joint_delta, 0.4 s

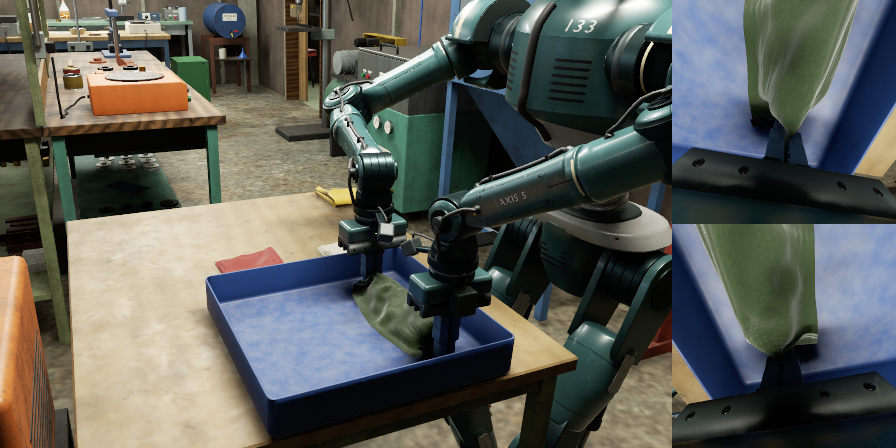R joints 59 28 -88 101 62 -84 -13, 389 -77 18, -1 0 -100, 100 -6 -1, 3. L joints 86 35 -121 106 76 -60 -19, 396 151 18, 1 1 -100, -100 8 -1, 3. Torso joints 437. Base. Camera 891 757 518, -43 -83 -37, -89 45 2

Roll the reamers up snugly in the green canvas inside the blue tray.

R504493504480509498485502 L503493501480515502483501 B500500500
